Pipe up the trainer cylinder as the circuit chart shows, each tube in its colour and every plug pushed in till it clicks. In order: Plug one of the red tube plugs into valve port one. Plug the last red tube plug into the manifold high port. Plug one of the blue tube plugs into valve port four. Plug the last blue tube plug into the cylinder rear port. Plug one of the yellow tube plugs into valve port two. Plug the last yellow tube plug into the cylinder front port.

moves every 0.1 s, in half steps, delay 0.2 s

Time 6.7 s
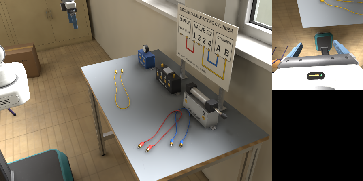C534 R413617591500600500541500409110e347522536

hold
B500500497
B501500490
B501500479
R502500499 B502500465
B503500452
B503499440
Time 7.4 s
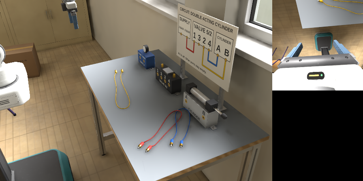C534 R415617588500600500538500408110e348522535

R502502499 B503499427
B504498417
R501500497 B506497408
B505497398
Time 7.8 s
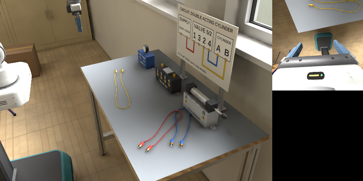C534 R426617575500600500525500403110e352522531

R500500500 B504497391
R498498501 B505494388
R502500496500502500500 B507492387
B505494385
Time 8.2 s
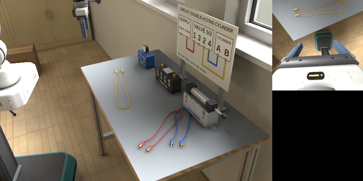C534 R439617551500600500503500400110e358522524

B503493383
B505487395
B506485400
B504487402
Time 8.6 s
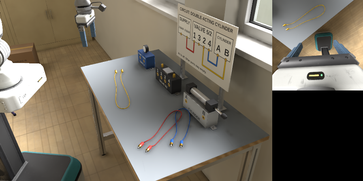C534 R448617517500600500475500403110e361522516

B506484411
B507481425
R504502492 B504483435
R498498511 B502482444
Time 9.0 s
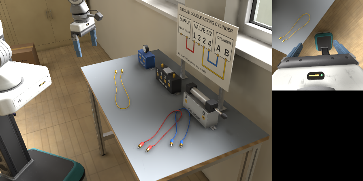C534 R448618494500600500458500409110e363522508

B503478462
R501502494500498500500 B501478473
B500478482
B502477491
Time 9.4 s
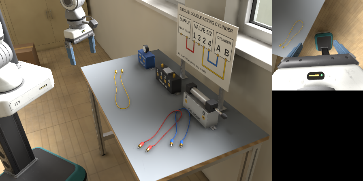C534 R447617481500600500448500414110e364522504

B509477496
B518477501
R503502501 B528478511
B535479516
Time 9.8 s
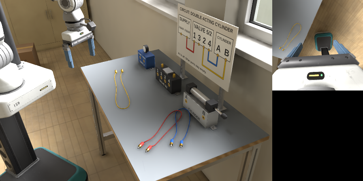C534 R449617474500600500445500416110e367522500

B540480518
R502500499 B543481519
B544481519
B544482519
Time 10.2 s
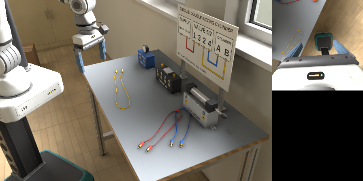C534 R463617465500600500445500417110e381522491

B541483519
B535483520
B528483520
B519484520
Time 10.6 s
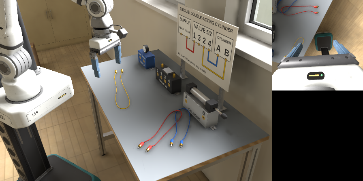C534 R479617454500600500445500417110e396522481

B510484520
hold
hold
hold
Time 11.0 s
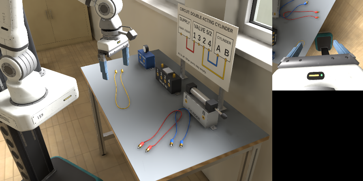C534 R483617454500600500446500416110e401522479

hold
hold
hold
hold
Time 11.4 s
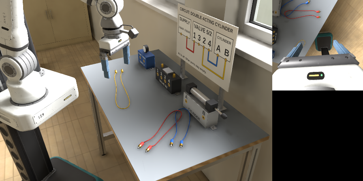C534 R484617455500600500447500415110e401522479

hold
R509498496498508497500 B500500500
R516494492496518493496
R519494489494526492500
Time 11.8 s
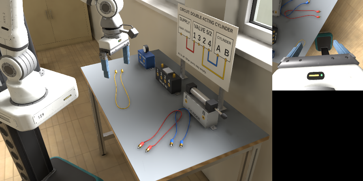C534 R484617455501600499445500416110e401522479

R516494492492530491487
R513492494491532490500
R513494491489532488490
R512496489488534489500
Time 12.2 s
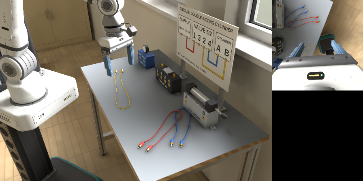C534 R488616453508599492427500432093e400522479

R513496491487534492489
R513494491487532492500
R513494491487532492489
R510494491487534495500
